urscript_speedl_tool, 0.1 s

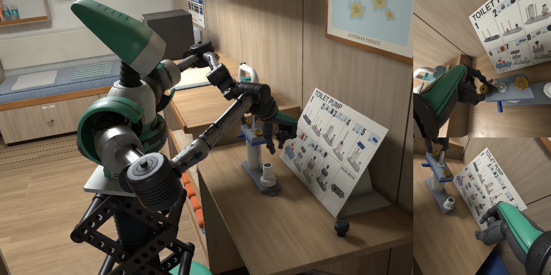R 148 507 981, 0 100 -1, 72 1 70, 10, tips 15 29 124, 15 65 125, 7 43 74, -10 40 66, -22 39 59. L 98 559 1308, 0 100 -1, -83 0 -56, 4, tips 5 -34 124, 26 -61 125, 7 -45 69, -10 -41 62, -21 -41 56. Base. Camera 1550, -4 42 91, 100 10 0

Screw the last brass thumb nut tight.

speedl(in_tool([0.000, 0.000, 0.000, 0.00, 0.00, 0.00]), a=5) # right
rq_move(229) # right
set_thumb([0.000, 0.000, 0.000]) # right
set_index([0.000, 0.000, 0.000]) # right
set_middle([0.000, 0.000, 0.000]) # right
set_ring([0.000, 0.000, 0.000]) # right
set_little([0.000, 0.000, 0.000]) # right
speedl(in_tool([0.000, 0.000, 0.000, 0.00, 0.00, 0.00]), a=5) # left
rq_move(255) # left
set_thumb([-0.035, 0.059, 0.010]) # left
set_index([0.034, -0.056, 0.016]) # left
set_middle([0.000, 0.000, 0.000]) # left
set_ring([0.000, 0.000, 0.000]) # left
set_little([0.000, 0.000, 0.000]) # left
set_base([0.000, 0.000, 0.00])
